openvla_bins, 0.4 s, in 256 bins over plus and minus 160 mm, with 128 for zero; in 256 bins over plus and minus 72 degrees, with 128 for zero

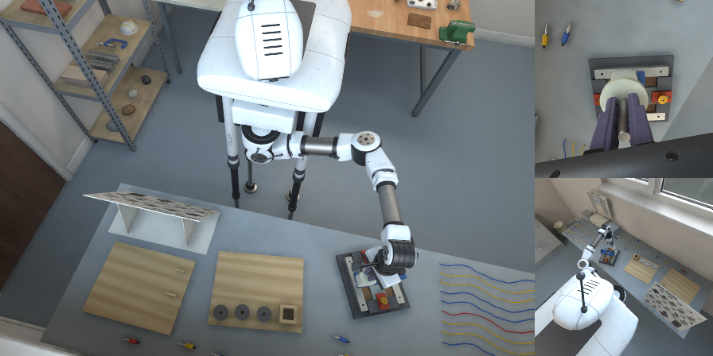R 318 300 997, -5 50 87, -36 -82 45, 12. Base. Camera 1284, 3 -49 -87

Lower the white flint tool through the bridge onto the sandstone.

188 113 148 129 125 122 0 128 128 128
